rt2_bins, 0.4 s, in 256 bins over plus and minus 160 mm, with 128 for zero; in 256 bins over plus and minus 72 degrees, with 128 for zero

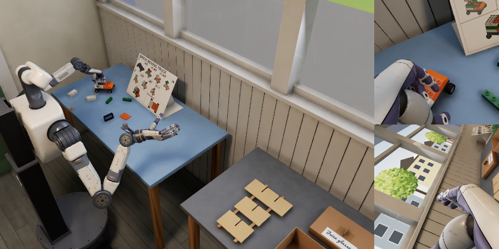R 480 -470 367, 93 -1 36, -2 -100 1, 96, tips 15 -12 123, 21 106 124, 4 106 125, -13 107 122, -28 104 102. L 594 431 93, 2 -27 -96, -99 -13 2, 23, tips 15 -20 124, 15 -73 125, 6 -44 74, -10 -41 65, -21 -39 59. Base. Camera -289 -1476 1410, 51 57 -65, 74 -67 -2

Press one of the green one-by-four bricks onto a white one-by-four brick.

0 128 128 128 128 128 128 0 128 128 128 128 128 128 128 128 128 128 128 128 128 128 128 132 98 119 120 127 73 194 128 128 128 128 128 128 128 128 128 128 128 128 128 128 128 128 128 128
